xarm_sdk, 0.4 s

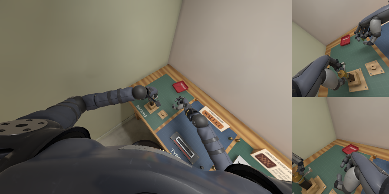R 460 -113 119, 23 69 -68, 95 -31 0, 11, tips 18 28 106, 17 65 108, 7 43 74, -10 41 66, -21 39 59. L 450 40 140, 0 1 -100, -90 44 0, 18, tips 16 -31 124, 23 -65 125, 6 -62 125, -10 -40 62, -21 -40 56. Base. Head 12 60. Camera 116 15 734, 49 10 -86, 21 -98 0
right.set_servo_cartesian([459.8, -113.3, 119.1, -179.8, -46.9, 71.7])
right.set_gripper_position(98)
right.move_thumb(17.6, 28.2, 106.4)
right.move_index(17.4, 65.3, 108.1)
right.move_middle(6.5, 43.3, 74.4)
right.move_ring(-9.8, 40.6, 65.8)
right.move_little(-21.5, 39.4, 59.2)
left.set_servo_cartesian([449.8, 40.3, 140.2, 180.0, 0.4, -116.2])
left.set_gripper_position(156)
left.move_thumb(15.7, -31.0, 124.3)
left.move_index(23.4, -65.2, 125.3)
left.move_middle(5.7, -62.0, 125.2)
left.move_ring(-9.6, -40.0, 61.8)
left.move_little(-20.9, -39.5, 56.1)
base.move(0.0, 0.0, 0.0)
head.move(11.9, 59.7)

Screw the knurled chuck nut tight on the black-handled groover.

right.set_servo_cartesian([459.8, -113.8, 119.1, -179.8, -46.9, 71.7])
right.move_thumb(16.9, 28.8, 106.2)
right.move_index(17.4, 65.2, 108.0)
right.move_middle(6.5, 43.4, 73.8)
right.move_ring(-9.8, 40.7, 66.3)
right.move_little(-20.8, 39.3, 58.6)
left.set_servo_cartesian([448.5, 39.5, 139.9, 180.1, -0.2, -159.6])
left.set_gripper_position(18)
left.move_thumb(15.5, -44.5, 120.3)
left.move_index(22.4, -58.8, 123.3)
left.move_middle(5.7, -55.0, 122.1)
left.move_ring(-9.5, -40.5, 57.6)
left.move_little(-20.9, -39.9, 53.4)
